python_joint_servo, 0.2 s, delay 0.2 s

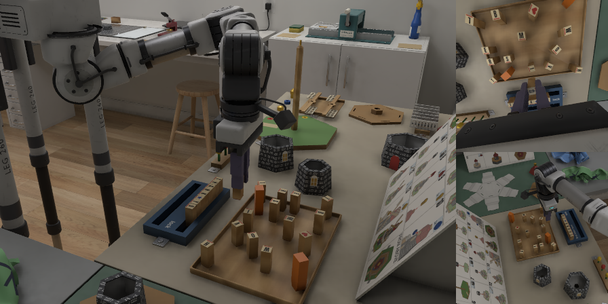R joints -46 104 83 110 74 92 -70, 691 -84 111, 0 0 -100, 10 -100 0, 15. Torso joints 519. Camera 987 -705 495, -41 80 -43, 89 46 0
arm.servo_j([-0.806, 1.821, 1.442, 1.913, 1.293, 1.603, -1.228])
arm.gripper.move(0.015)
torso.move(0.519)

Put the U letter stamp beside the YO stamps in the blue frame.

arm.servo_j([-0.773, 1.773, 1.379, 2.029, 1.307, 1.646, -0.565])
arm.gripper.move(0.000)
